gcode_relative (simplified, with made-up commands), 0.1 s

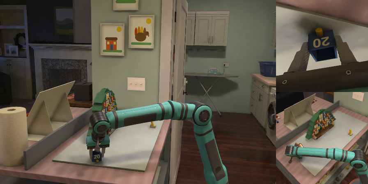R 686 411 45, 25 -32 -92, 80 60 0, 50. Base. Camera 71 1576 638, 31 -93 -19, -95 -32 2

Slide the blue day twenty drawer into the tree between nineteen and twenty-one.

G91 G1 X0.5 Y0.1 Z0.3 A0.0 B0.0 C0.0 S64.8
